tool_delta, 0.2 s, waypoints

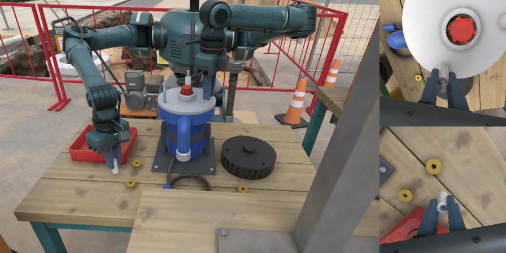R -209 468 541, -1 100 0, -53 0 -85, 16. L 61 289 637, -1 100 0, 44 0 90, 16. Base. Camera 1260, 1 53 85, 100 -3 0

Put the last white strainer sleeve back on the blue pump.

R500500500500500500484 L500500503500500500519 B500500500
